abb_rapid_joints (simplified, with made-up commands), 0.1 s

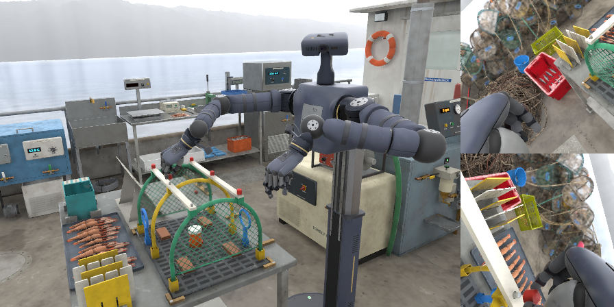R joints 90 23 -98 76 48 -67 39, 705 -144 358, 13 -42 -90, 96 29 0, 6, tips 15 31 125, 16 60 126, 6 44 68, -10 41 60, -22 40 54. L joints 65 76 -59 121 65 -70 42, 500 319 412, 0 -1 -100, -100 8 0, 18, tips 15 -23 124, 15 -71 126, 7 -43 74, -10 -41 66, -22 -39 60. Torso joints 940. Base. Camera 1036 1106 829, -42 -86 -29, -90 44 -3
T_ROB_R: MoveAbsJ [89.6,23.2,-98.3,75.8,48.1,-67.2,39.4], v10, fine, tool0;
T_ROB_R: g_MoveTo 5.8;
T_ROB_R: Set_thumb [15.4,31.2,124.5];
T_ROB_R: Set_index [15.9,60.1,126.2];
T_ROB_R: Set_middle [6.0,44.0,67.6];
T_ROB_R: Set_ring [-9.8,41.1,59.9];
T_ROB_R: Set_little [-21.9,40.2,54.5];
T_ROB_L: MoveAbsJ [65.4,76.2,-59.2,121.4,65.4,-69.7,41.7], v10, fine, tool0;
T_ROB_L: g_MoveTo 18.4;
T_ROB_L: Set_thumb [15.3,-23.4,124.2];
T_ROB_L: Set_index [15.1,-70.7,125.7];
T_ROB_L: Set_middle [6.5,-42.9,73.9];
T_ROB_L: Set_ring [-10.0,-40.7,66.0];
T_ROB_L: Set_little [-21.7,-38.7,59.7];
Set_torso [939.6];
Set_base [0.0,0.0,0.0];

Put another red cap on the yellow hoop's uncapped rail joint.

T_ROB_R: MoveAbsJ [88.9,23.2,-98.8,76.2,46.1,-66.8,40.8], v30, fine, tool0;
T_ROB_R: g_MoveTo 0.0;
T_ROB_R: Set_thumb [15.5,36.4,123.3];
T_ROB_R: Set_index [16.6,54.6,124.8];
T_ROB_R: Set_middle [5.9,44.0,67.7];
T_ROB_R: Set_ring [-9.9,41.1,59.9];
T_ROB_R: Set_little [-21.6,40.2,54.6];
T_ROB_L: g_MoveTo 18.6;
T_ROB_L: Set_thumb [15.4,-23.4,124.2];
T_ROB_L: Set_index [14.9,-69.8,125.7];
T_ROB_L: Set_middle [6.5,-43.0,74.1];
T_ROB_L: Set_little [-21.4,-38.6,59.7];
